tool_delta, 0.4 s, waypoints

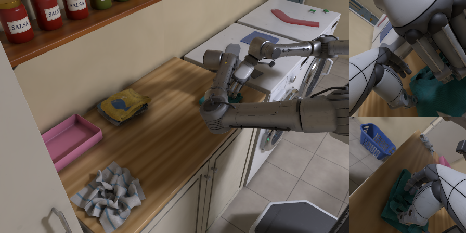R 290 860 1134, -18 98 8, -63 -5 -78, 51, tips 13 17 134, 25 85 135, 7 85 135, -11 85 132. L 210 861 1198, -14 98 13, -63 1 -78, 51, tips 13 -17 134, 25 -84 136, 7 -85 135, -11 -85 131. Base. Camera 915, 0 67 75, 100 0 0

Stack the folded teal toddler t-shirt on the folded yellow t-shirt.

R503500517496501501502t500499500i500500500m500500500r500501500 L502501516500500500502t500501500i500500500m500500500r500499500 B500500500
